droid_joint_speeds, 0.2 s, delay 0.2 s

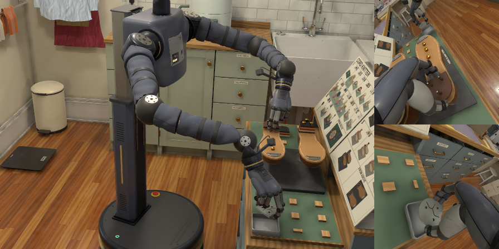R joints 61 54 -69 67 48 -54 50, 661 -475 84, 0 0 -100, 89 -46 0, 54, tips 15 11 124, 24 81 126, 7 80 125, -10 43 56, -22 42 51. L joints 74 23 -80 81 93 -58 -20, 548 -23 153, -12 -3 -99, -28 96 0, 53, tips 15 -13 124, 23 -80 125, 7 -80 125, -10 -43 56, -22 -42 51. Torso joints 709. Base. Camera 877 -1618 923, -36 82 -44, 91 41 3

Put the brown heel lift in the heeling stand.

[0.00, 0.00, 0.00, 0.00, 0.00, 0.00, 0.00, 0.58, 0.000, 0.000, 0.000, 0.000, 0.000, 0.000, 0.000, 0.000, 0.000, 0.000, 0.000, 0.000, 0.000, 0.000, 0.000, 0.00, 0.00, 0.00, 0.00, 0.00, 0.00, 0.00, 0.41, -0.004, 0.036, 0.002, 0.001, -0.029, 0.001, 0.001, -0.028, 0.003, 0.000, 0.000, 0.000, 0.000, 0.000, 0.000, 0.000, 0.000, 0.000, 0.00]
